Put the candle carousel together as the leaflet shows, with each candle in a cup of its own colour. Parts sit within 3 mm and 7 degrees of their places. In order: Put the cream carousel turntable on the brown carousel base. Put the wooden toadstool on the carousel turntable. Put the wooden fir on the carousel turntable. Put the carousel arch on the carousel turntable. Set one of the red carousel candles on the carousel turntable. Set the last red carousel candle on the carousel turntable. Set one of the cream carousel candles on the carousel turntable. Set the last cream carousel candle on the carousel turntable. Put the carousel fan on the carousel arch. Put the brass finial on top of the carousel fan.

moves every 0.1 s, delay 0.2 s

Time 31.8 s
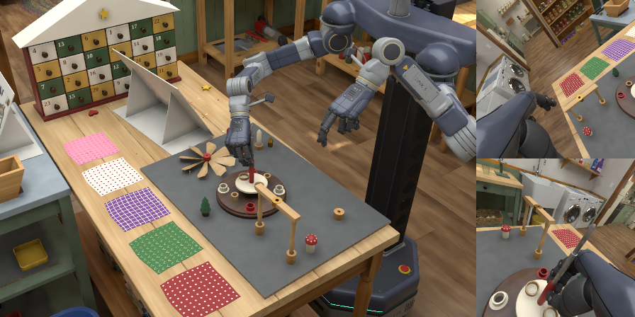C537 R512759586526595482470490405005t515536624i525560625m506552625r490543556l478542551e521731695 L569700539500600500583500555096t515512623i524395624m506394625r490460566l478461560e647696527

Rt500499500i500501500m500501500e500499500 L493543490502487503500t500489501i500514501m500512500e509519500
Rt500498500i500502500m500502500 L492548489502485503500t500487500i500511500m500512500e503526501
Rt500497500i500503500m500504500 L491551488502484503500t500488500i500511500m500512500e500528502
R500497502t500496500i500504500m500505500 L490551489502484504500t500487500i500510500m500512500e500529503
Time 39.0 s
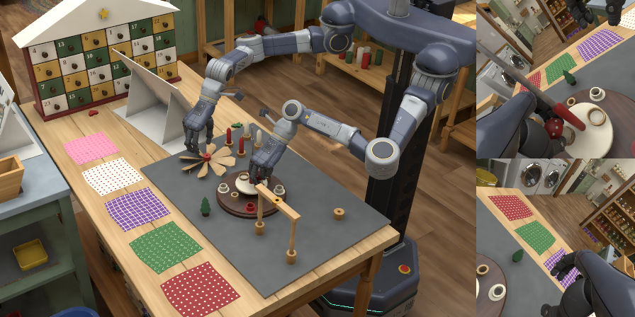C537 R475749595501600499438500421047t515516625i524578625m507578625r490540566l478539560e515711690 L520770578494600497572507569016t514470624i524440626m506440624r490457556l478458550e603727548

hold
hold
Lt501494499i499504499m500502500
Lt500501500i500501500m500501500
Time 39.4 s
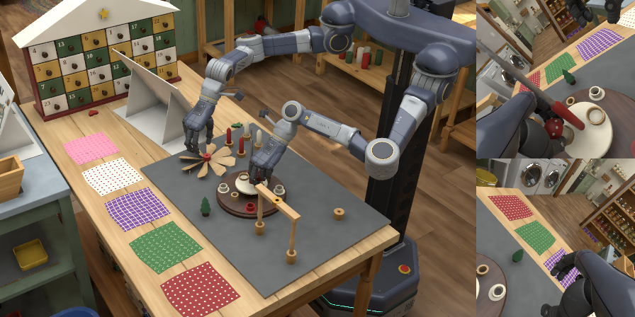C537 R475749595501600499438500421047t515516625i524578625m507578625r490540566l478539560e515711690 L520770578494600497572507569016t514470624i524440626m506440624r490457556l478458550e603727548

Lt500501500i500498500m500498500
R501500498 Lt500502500i500497500m500497500
R499507485 Lt500503500i500496500m500495500
R497515471 L502497499t500508500i500489500m500492500r500501502l500501501
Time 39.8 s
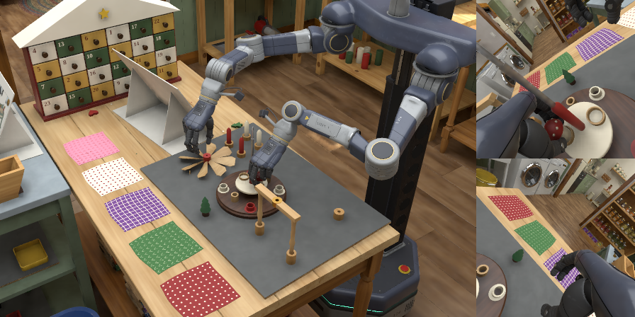C537 R474749594501600499438500421047t515516625i524578625m507578625r490540566l478539560e515711689 L520770578494600497572507569020t514472624i524438626m506438625r490457556l478458550e603727548

R496521460 L505486495t500510500i500487499m500488500r500500504l501502505e502492495
R498524455 L510473492t501508500r500501504l500501504e505486490
R505526454 L518467491m500493501r500502506l501502504e509487488
R512525457 L525468491i500498500r500502505l500501504e514490486
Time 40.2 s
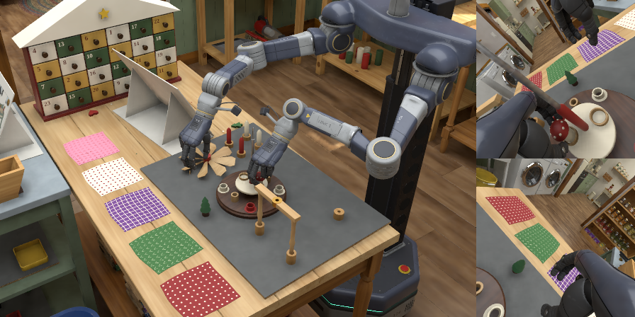C537 R472758578502600499438501421047t515516625i524578625m507578625r490540566l478539560e517712672 L522764576493600497572507569041t514481624i524425625m506427625r490458559l478460554e605724546

R515521466 L530471486500501500500r500501504l501501504e522491483
R515515477 L532475479500502499500l500500503e529492481
R509508488 L522477468501503498500r500500502e531492482
L510478458501504497500e528490485
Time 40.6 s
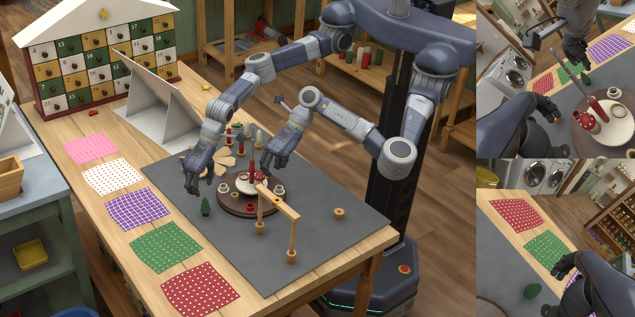C537 R477767562502600499438500421047t515516625i524578625m507578625r490540566l478539560e524714656 L534751569493600497573507568045t515483624i524423625m506424626r490459565l478461558e614720538

R501500501 L504479453501504497500l501500501e525489488
L503479453501504498500e523490490
L503480453501504498500e519490492
L503483452500504498500e515491494
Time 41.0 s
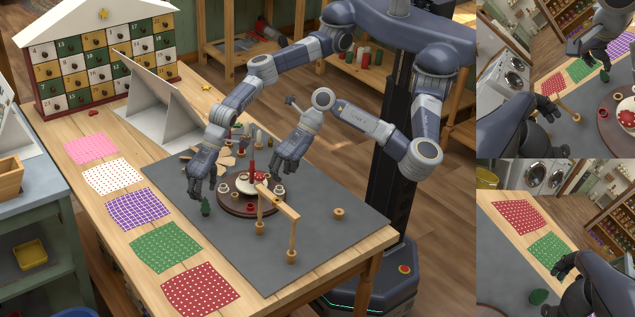C537 R478768561501600499438500421047t515516625i524578625m507578625r490540566l478539560e524714655 L537742549497600499577503564045t515483624i524423625m506424626r490460566l479461559e626715532

L501492451500503499500e513495496
L499501453500502500500
L498508462500502500500
L498510473
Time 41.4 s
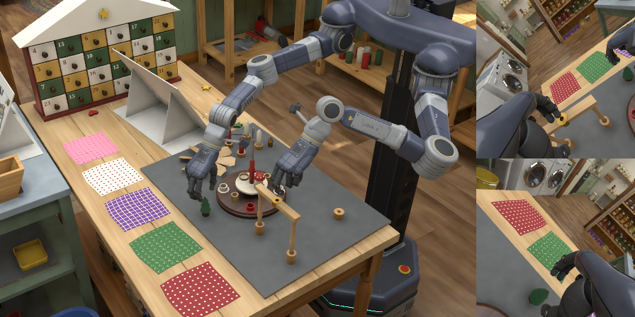C537 R478768561501600499438500421047t515516625i524578625m507578625r490540566l478539560e524715655 L537738530499600500580500560045t515483624i524423625m506424626r490460566l479461560e631712530

L499506487
hold
hold
hold
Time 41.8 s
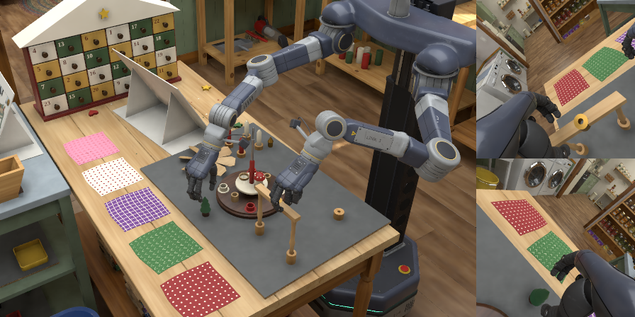C537 R478768561501600499438500421047t515516625i524578625m507578625r490540566l478539560e524715655 L536741519499600500581500559045t515483624i524423625m506424626r490460566l479461560e633714530

L500500501
hold
R500504502t500506500i500495500m500496500
R500513503
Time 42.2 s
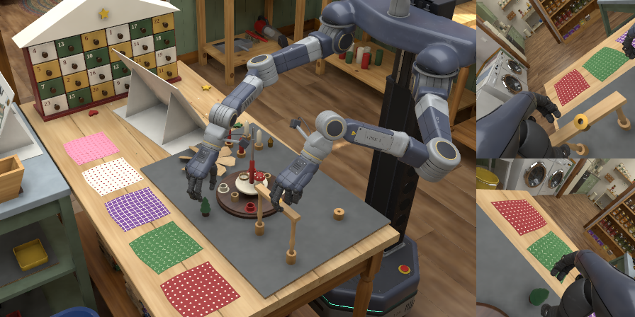C537 R478768561501600499438500421047t515516625i524578625m507578625r490540566l478539560e524715655 L536741519499600500581501559045t515483624i524423625m506424626r490460566l479461560e633714530

R500519503i500495500m500496500
R500520502t500505500i500495500m500496500
R501519502499500500500t500505500i500495500m500496500
R501518502t500505500i500495500m500496500
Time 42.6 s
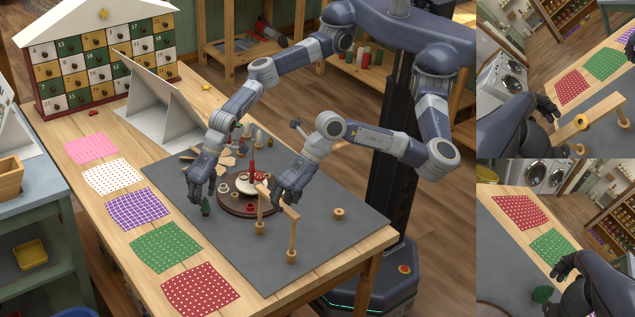C537 R477776562501600499438500421036t515522625i524572625m507573625r490540566l478539560e526718654 L536741519499600500581501559045t515483624i524423625m506424626r490460566l479461560e633714530

R501513502t500505500i500495500m500496501
R501505501t500505500i500495500m500496501
Rt500505500i500495500m500495500
Rt500505500i500495500m500494500
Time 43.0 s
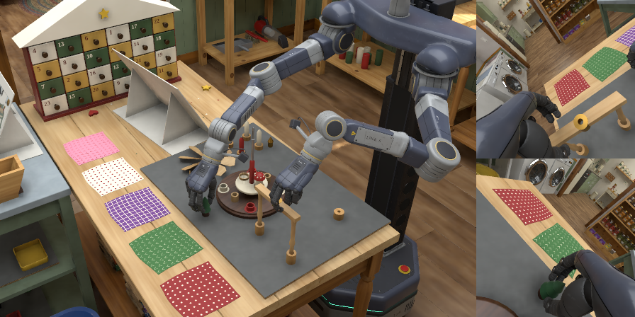C537 R477782562501600499438500421024t515528625i524565625m507568626r490540566l478539560e527721654 L536741519499600500581501559045t515483624i524423625m506424626r490460566l479461560e633714530

Rt500501500i500497500m500494500
Ri500500499m500494500
R502492503t501506498i499497499m500498499
R503480504t501513497i499495499m499497498r500500498l501501498
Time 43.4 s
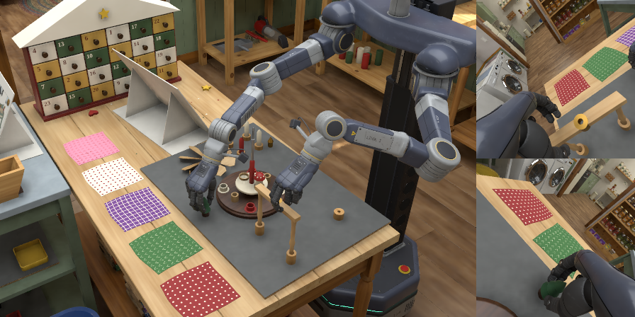C537 R477782561501600498438499421020t515528625i524563626m507563626r490540566l478539560e527721654 L536741519499600500581501559045t515483624i524423625m506424626r490460566l479461560e633714530

R504469505500501501500t501515496i499494499m499497497r500500497e490485509
R508463509500502501500t501513496m500495497l501501497
R513461514501503501500i499493498r500500497l501500497
R517460518501503502500t501513496i499492497m500493497r500500497
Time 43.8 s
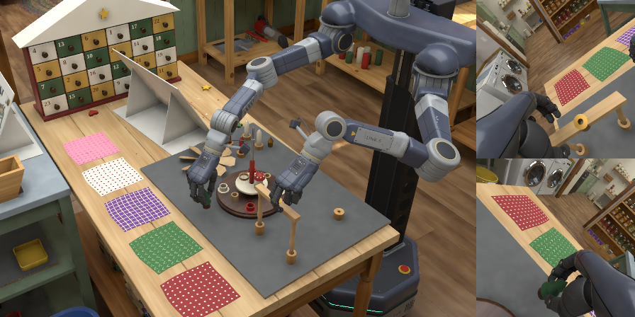C537 R479770563500600498437499422017t515531624i524563626m506564625r490540563l479540558e522716659 L536742519499600500581500559045t515483624i524423625m506424626r490460566l479461560e633715530

R520463522501504502500t501514496i499491497m500492497l500500498
R524469526501505502500t501515496r500500497l500500498e490487525
R528483529501504502500t502515496l500500498e492493525
R530502531501504502500m499492497r500501497l500501498e494501528
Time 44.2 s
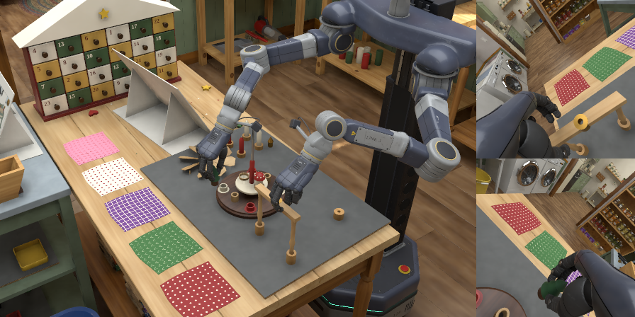C537 R488754573496600500432497427017t514531624i524562625m507564625r490540560l479540555e517710671 L536741519499600500581500559045t515483624i524423625m506424626r490460566l479461560e633714530

R531516531501503501500
R531521529501502501500r500501498l500501498
R529519524
R524516519
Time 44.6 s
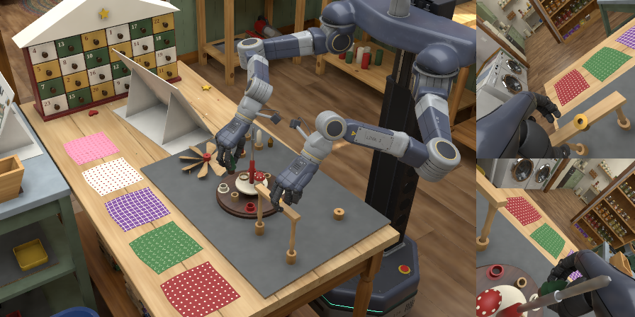C537 R501759586493600501429495430017t514531624i525562625m506563625r490541558l478541553e516713683 L536741519499600500581500559045t515483624i524423625m506424626r490460566l479461560e633714530

R516510512r500501499l500501499e501506507 L501499501
R507504505e500500502
hold
Rr499502499
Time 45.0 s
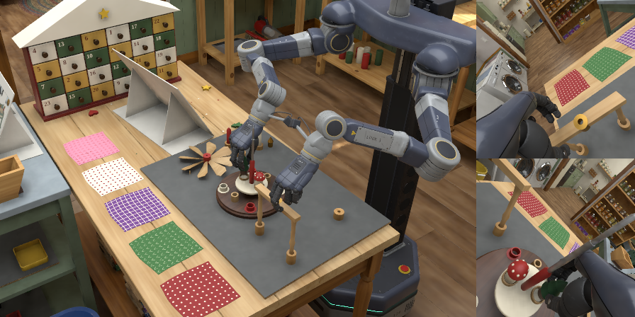C537 R508763591493600501429495430017t514531624i525562625m506563625r490542556l478542551e516716687 L536741519499600500581501559045t515483624i524423625m506424626r490460566l479461560e633714530

hold
R500500501500500499500
R500503501499500498500
R500507501499500498500
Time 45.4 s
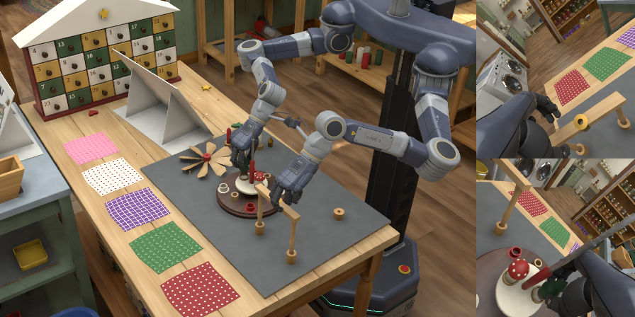C537 R508764591494600501429496430017t514531624i525562625m506563625r490543556l478542551e516716687 L536741519499600500581501559045t515483624i524423625m506424626r490460566l479461560e633714530

R500510502
R501509502
hold
hold
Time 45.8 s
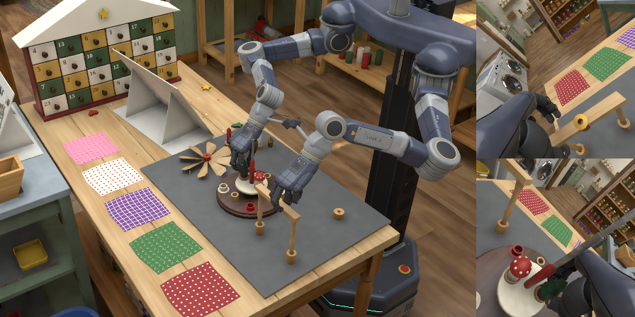C537 R508768591496600500429497430016t514531624i525562625m506563625r489543556l478542551e517719688 L536741519499600500581501559045t515483624i524423625m506424626r490460566l479461560e633714530

hold
Rt501507498i499496499m500496498 L500506501500499499500t500495500i500505500m500505500
R500500501t501500500i500499500m500499500 L500513502
Rt500498500i500502500m500502500 L500514502m500505500
